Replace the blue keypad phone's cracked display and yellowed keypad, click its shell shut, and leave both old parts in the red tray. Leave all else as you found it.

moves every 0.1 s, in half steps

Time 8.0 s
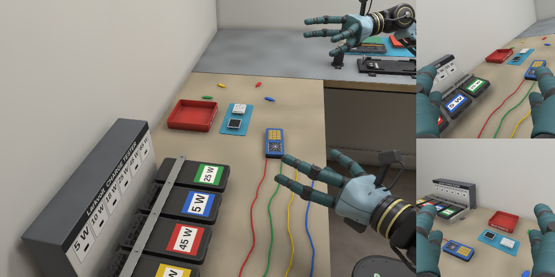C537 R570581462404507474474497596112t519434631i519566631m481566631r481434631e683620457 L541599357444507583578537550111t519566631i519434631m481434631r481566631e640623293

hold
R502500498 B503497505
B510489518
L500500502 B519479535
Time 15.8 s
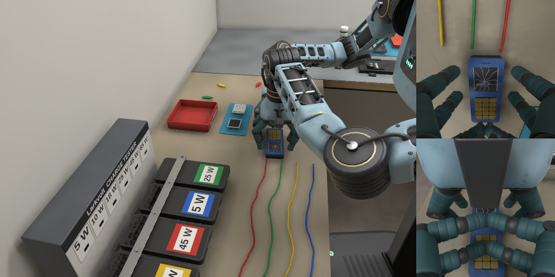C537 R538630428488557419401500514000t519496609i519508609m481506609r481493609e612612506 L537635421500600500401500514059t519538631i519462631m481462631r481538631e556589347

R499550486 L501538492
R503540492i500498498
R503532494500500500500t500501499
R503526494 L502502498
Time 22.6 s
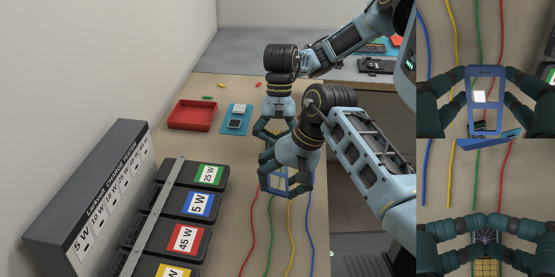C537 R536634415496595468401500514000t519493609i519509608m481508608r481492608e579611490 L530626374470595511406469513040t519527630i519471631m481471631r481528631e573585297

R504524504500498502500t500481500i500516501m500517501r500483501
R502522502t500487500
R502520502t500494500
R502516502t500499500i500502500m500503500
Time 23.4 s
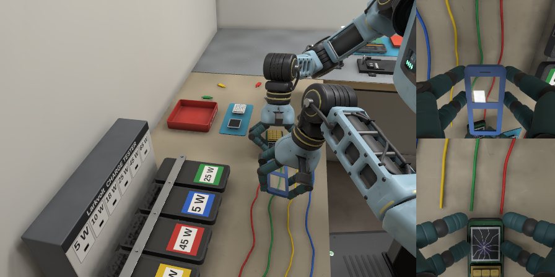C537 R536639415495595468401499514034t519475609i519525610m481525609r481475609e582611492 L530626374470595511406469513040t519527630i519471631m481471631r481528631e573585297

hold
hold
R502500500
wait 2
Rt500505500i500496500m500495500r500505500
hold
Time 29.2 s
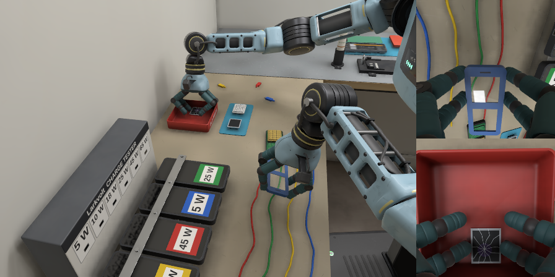C537 R481642467492595469403500525037t519474611i519527611m481524610r481476610e563591490 L531626374470595511406468513040t518528630i519471631m481471631r481528631e572585297

Rm500504502r500497502
R502498500r500497502
R502488500r500497502
R502476498
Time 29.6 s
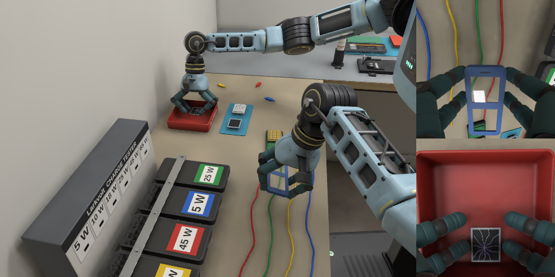C537 R481641468492595469403500525037t519474611i519527611m481527611r481473611e562591490 L530626374470595511406469513040t518528630i519471631m481471631r481528631e572585297

R502458498
R506446497m500500499r500500499
R528446481
R556454461498500500500r500501499
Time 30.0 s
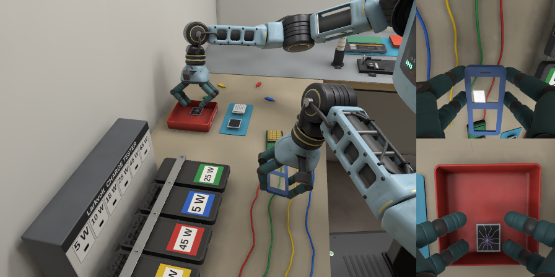C537 R483633466491595469403499525037t519474611i519527611m481526611r481473611e563589492 L530626374470595511406469513040t518528630i519471631m481471631r481528631e572585297

R582470440
R599484427498500500500e557544538
R610494420498502500500e557546532
R610500420496502500500
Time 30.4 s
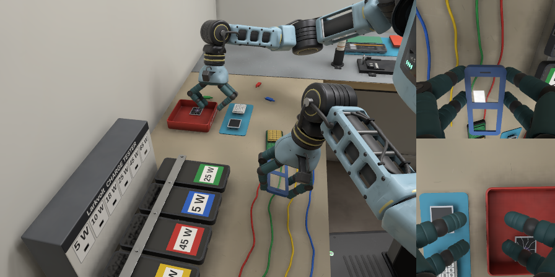C537 R498630455490595469403499526037t519474611i519527611m481526610r481473611e571595499 L531626374470595511406469513040t518528630i519471631m481471631r481528631e572585297

R599508429
R580516443
R552516463
hold
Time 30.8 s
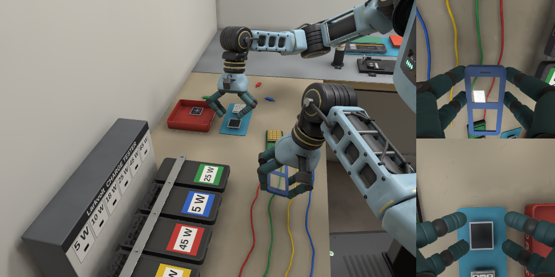C537 R510632446490594468403499526037t519474611i519527611m481526610r481473611e578600502 L531626374470595511406469513040t518528630i519471631m481471631r481528631e572585297

hold
hold
hold
hold
R504518502500498500500t500501500m500499500
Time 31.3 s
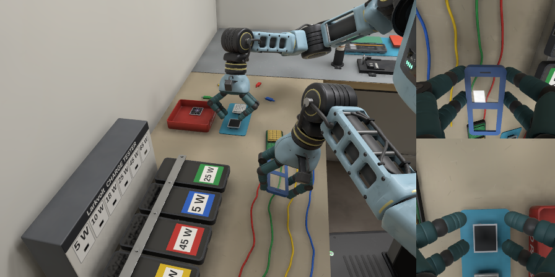C537 R510633446491594467403500526037t519474611i519527611m481526610r481473611e579600502 L530626374470595511406469513040t518528630i519471631m481471631r481528631e572585297

R506536505500496498500t500502499i500497499m500497499r500503499
R506542505i500498499m500499499r500502499
R504534502i500497499m500497499r500503499 Lt501458478m500558449r500443453
R502522500i500500499m500500499r500500499
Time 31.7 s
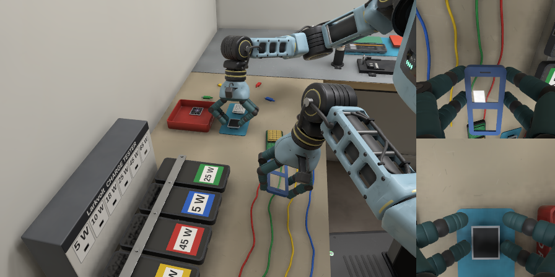C537 R511639446492594467403501524033t519475610i519525610m481524610r481476610e580601502 L530626374470595511406469513040t518528630i519471631m481471631r481528631e572585297

Rt500501499i500498499m500498499r500502499
Rt500499500i500501500m500501500r500499500
Rt500500499
R502498500i500501500r500499500
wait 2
Rt500500501
Rt500505500i500496499m500495499r500504499
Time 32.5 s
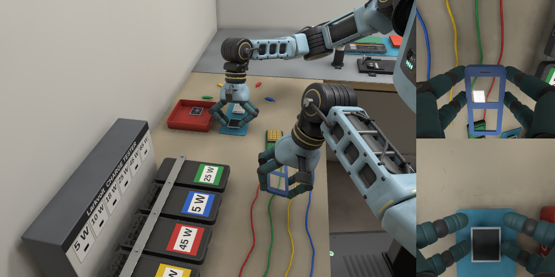C537 R511640446492594467403501524033t519475609i519525610m481525609r481475610e580602502 L530626374470595511406469513040t519528630i519471631m481472631r481528631e572585297

hold
Rt500505500m500495500r500504500
Rt500501500m500499500r500501500
Rt500502499i500496499m500497499r500504499
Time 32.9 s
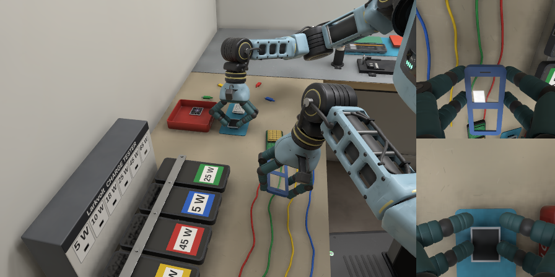C537 R511640446492594467403501524025t519480609i519521609m481520609r481479609e580602502 L530626374470595511406469513040t519528630i519471631m481472631r481528631e572585297

Rt500501500i500497500m500498500r500503500
Rt500502499i500498499m500497499r500503499
Rt500503499i500497498m500495498r500505498
R502488498t500504498i500495497m500493496r500507496
R504466496
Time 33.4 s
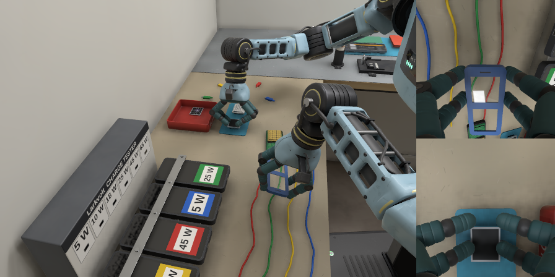C537 R511639446492594467403501524017t519484608i519517607m481520609r481480609e580602502 L530626374470595511406469513040t519528630i519471631m481472631r481528631e572585297

R516450483500498502500t500498502i500501502m500498500r500503500
R536446461500496500500t500497502
R554456437500494500500m500497500e495508487
R570472418500492500500r500504498e498518480
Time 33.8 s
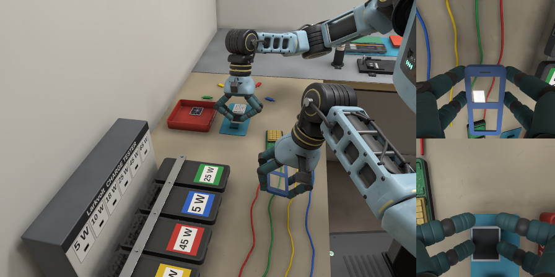C537 R514633443492594467403500523019t519483609i519517608m481520610r481480610e579601502 L530626374470595511406469513040t519528630i519471631m481472631r481528631e572585297

R577486407498490500500r500504498
R582494401498490500500m500496498
R582500401498490500500
R582504403500490498500r500505497
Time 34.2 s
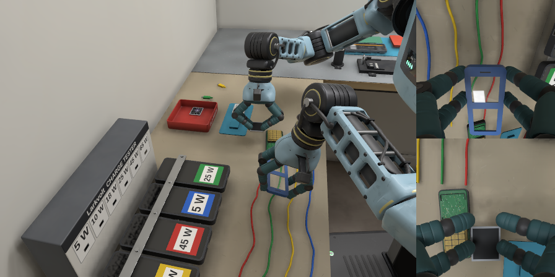C537 R527630426494594467402500518020t519482609i519518609m481520610r481480610e579604498 L530626374470595511406469513040t519528630i519471631m481472631r481528631e572585297

R570514420500490498500m500495497
R547530446
R527536472m500494497r500506497
Rm500494496
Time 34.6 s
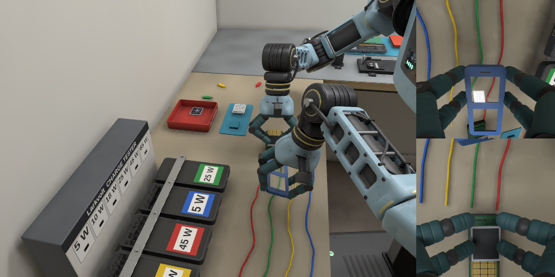C537 R536634416496594467401500514020t519482609i519518609m481520610r481480610e579608494 L530626374470595511406469513040t519528630i519471631m481472631r481528631e572585297

R506514497m500493496r500506496
hold
Rm500493495r500507496
hold
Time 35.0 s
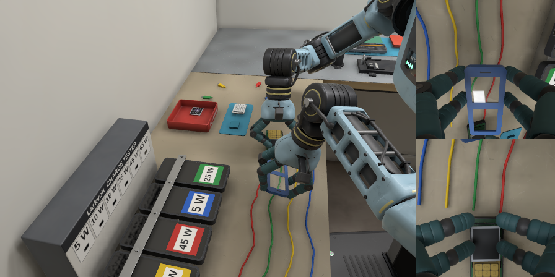C537 R537636415496594466401501514020t519482609i519518609m481520610r481480610e579608494 L530626374470595511406469513040t519528630i519471631m481472631r481528631e572585297

Rm500492495
Rm500492495r500508495
Rm500491495
R500498502
Rm500491494r500509495
hold
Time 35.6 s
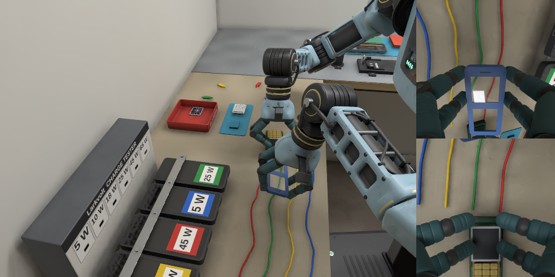C537 R536636415496594466401501513020t519482609i519518609m481520610r481480610e579608494 L530626374470595511406469513040t519528630i519471631m481472631r481528631e572585297

Rm500490494r500509494
Rr500510494
hold
Rm500489493
R502500500r500511493
R504508500500500502500e508508499
R504516500m500488493
R504520500m500488492
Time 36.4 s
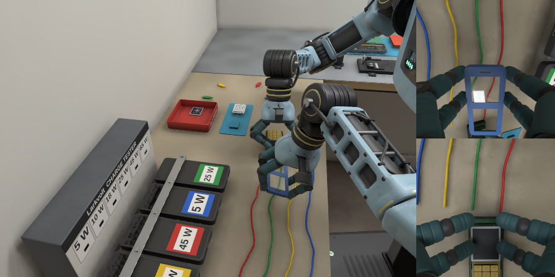C537 R537638416495594466401500513020t519482609i519518609m481520610r481480610e580609494 L530626374470595511406469513040t519528630i519471631m481472631r481528631e572585297

R502518500500502502500r500512492
R502512500m500487492
hold
Rm500487491
Rr500513492
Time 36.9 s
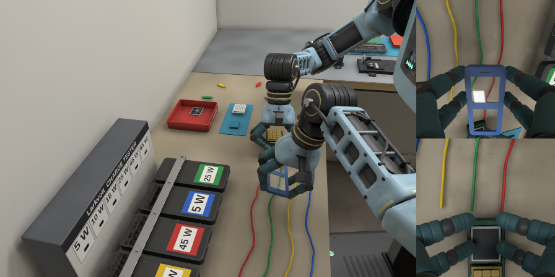C537 R537639416495594466401499514020t519482609i519518609m481520610r481480610e581610494 L530626374470595511406469513040t519528630i519471631m481472631r481528631e572585297

Rm500486491r500513491
hold
Rt500494500i500506500m500491492r500508492
Rt500491502i500509502m500494495r500505495
Rm500496495r500504496
Rm500497496r500503497
